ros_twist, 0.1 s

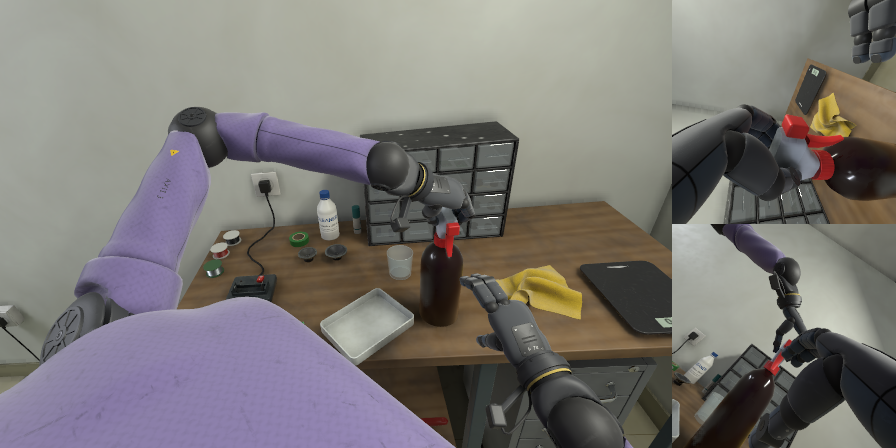R 535 57 182, 47 74 -48, 25 41 88, 83, tips 17 -11 104, 26 92 107, 7 92 107. L 632 183 266, 42 30 -86, -70 70 -10, 20, tips 17 -24 105, 26 -59 107, 7 -59 107. Camera 117 -118 626, 54 66 -52, 72 -68 -11

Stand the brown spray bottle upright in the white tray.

right_twist: {linear: {x: 0.000, y: 0.000, z: 0.000}, angular: {x: 0.00, y: 0.00, z: 0.00}}
right_gripper: {position: 0.083}
right_thumb: {thumb_x: 0.000, thumb_y: 0.000, thumb_z: 0.000}
right_index: {index_x: 0.000, index_y: 0.000, index_z: 0.000}
right_middle: {middle_x: 0.000, middle_y: 0.000, middle_z: 0.000}
left_twist: {linear: {x: 0.000, y: 0.000, z: 0.000}, angular: {x: 0.00, y: 0.00, z: 0.00}}
left_gripper: {position: 0.005}
left_thumb: {thumb_x: 0.000, thumb_y: 0.000, thumb_z: 0.000}
left_index: {index_x: 0.000, index_y: 0.000, index_z: 0.000}
left_middle: {middle_x: 0.000, middle_y: 0.000, middle_z: 0.000}
